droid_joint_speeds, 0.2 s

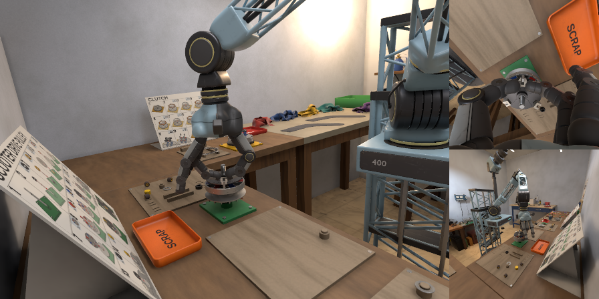R joints -25 39 -69 114 43 59 -23, 571 -264 96, 0 0 -100, 73 -68 0, 8, tips 0 -19 158, 30 95 175, 0 12 160, -30 102 174. Torso joints 389. Base. Camera 950 187 321, -64 -73 -26, -73 67 -9

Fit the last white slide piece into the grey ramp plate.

[0.01, 0.01, 0.02, 0.01, 0.02, -0.02, -0.01, 1.00, 0.000, 0.000, 0.000, 0.000, 0.000, 0.000, 0.000, 0.000, 0.000, 0.000, 0.000, 0.000, 0.000, 0.000, 0.000, 0.00]
